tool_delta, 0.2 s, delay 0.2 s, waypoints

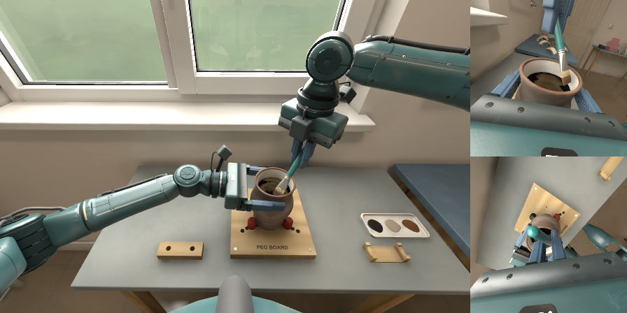R 141 285 329, -1 100 0, 69 1 -72, 12. L 98 368 318, 99 12 -1, -1 0 -100, 93. Base. Head 0 40. Camera 518, 0 64 77, 100 0 0

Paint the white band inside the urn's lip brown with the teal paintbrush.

R509462501499499407489 L500499499500500500490 B500501500 E499500
